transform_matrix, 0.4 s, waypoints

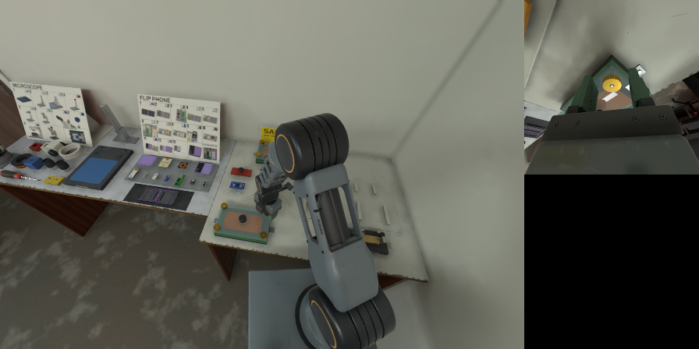R 421 128 859, -1 -1 -100, -74 -68 1, 50. Base. Camera 17 164 1583, 64 -2 -77, -4 -100 0
matrix: 0.677 -0.736 -0.007 0.421 -0.736 -0.677 -0.006 0.128 0.000 0.010 -1.000 0.859; gripper: 0.050
base: 0.000 0.000 0.000

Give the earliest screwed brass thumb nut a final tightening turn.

matrix: 0.676 -0.737 -0.007 0.421 -0.737 -0.676 -0.006 0.128 0.000 0.010 -1.000 0.860; gripper: 0.015
